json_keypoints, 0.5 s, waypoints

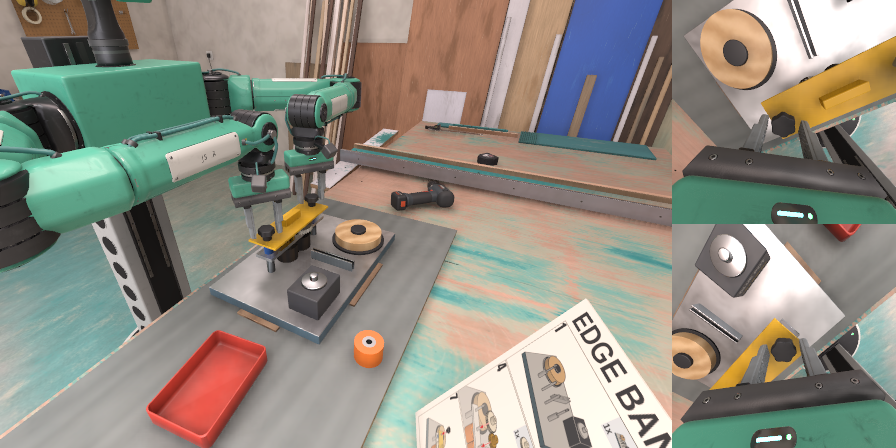R 473 -35 950, 1 0 -100, -61 -79 0, 45. L 472 145 950, 0 0 -100, -60 -80 0, 45. Base. Camera 891 -487 1317, -41 75 -51, 88 48 -1
{"right": {"points": [471.7, -34.8, 1070.0, 492.4, -9.3, 950.1, 453.0, -61.0, 949.9]}, "left": {"points": [472.1, 145.4, 1070.3, 452.6, 119.4, 950.3, 491.7, 171.3, 950.3]}, "base": [0.0, 0.0, 0.000]}

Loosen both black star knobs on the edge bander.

{"right": {"points": [471.6, -33.8, 1069.7, 503.4, -43.0, 949.9, 440.7, -25.8, 949.6]}, "left": {"points": [471.8, 145.4, 1070.8, 440.8, 154.1, 950.8, 503.4, 136.7, 950.9]}}
